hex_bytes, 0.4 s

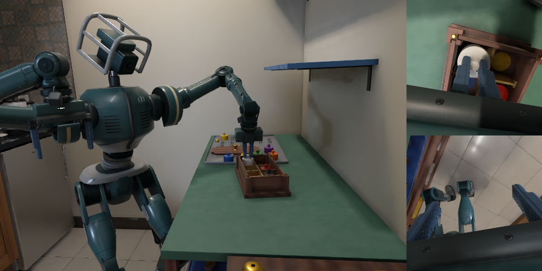R -361 173 691, 0 100 0, -80 0 -60, 110. L 176 353 1155, 0 98 20, 100 0 2, 14. Base. Camera 443, -1 22 98, 100 5 0

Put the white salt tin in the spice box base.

8008008008008008000007BF7FD93D800800800E95800800800
